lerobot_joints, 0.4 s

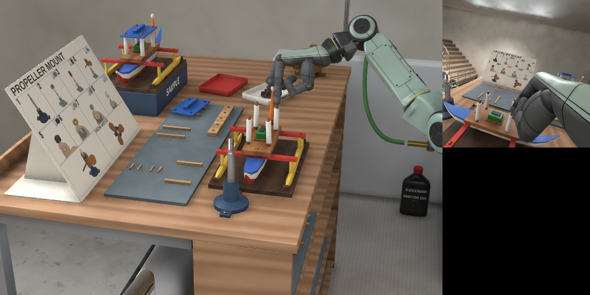R joints 33 2 119 52 -85 -22, 549 -60 160, 23 47 -85, 94 11 32, 0, tips 27 53 97, 23 58 149, 8 52 90, -14 48 80. Torso joints 676. Base. Camera -32 1499 804, 39 -82 -42, -91 -42 -1
{"j1.pos": 33.0, "j2.pos": 2.0, "j3.pos": 119.0, "j4.pos": 51.6, "j5.pos": -85.4, "j6.pos": -21.5, "grip.pos": 0, "thumb_x.pos": 27.1, "thumb_y.pos": 53.0, "thumb_z.pos": 96.5, "index_x.pos": 23.2, "index_y.pos": 57.8, "index_z.pos": 149.1, "middle_x.pos": 7.9, "middle_y.pos": 52.5, "middle_z.pos": 89.7, "ring_x.pos": -13.8, "ring_y.pos": 48.1, "ring_z.pos": 80.4, "t1.pos": 676.1, "forward.pos": 0.0, "left.pos": 0.0, "turn_left.pos": 0.0}

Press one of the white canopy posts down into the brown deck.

{"j1.pos": 32.5, "j2.pos": 1.6, "j3.pos": 118.3, "j4.pos": 51.2, "j5.pos": -84.5, "j6.pos": -22.1, "grip.pos": 0, "thumb_x.pos": 27.7, "thumb_y.pos": 53.0, "thumb_z.pos": 96.9, "index_x.pos": 23.1, "index_y.pos": 57.8, "index_z.pos": 149.1, "middle_x.pos": 7.9, "middle_y.pos": 52.0, "middle_z.pos": 90.0, "ring_x.pos": -13.8, "ring_y.pos": 48.1, "ring_z.pos": 80.3, "t1.pos": 675.7, "forward.pos": 0.2, "left.pos": 0.0, "turn_left.pos": 0.0}
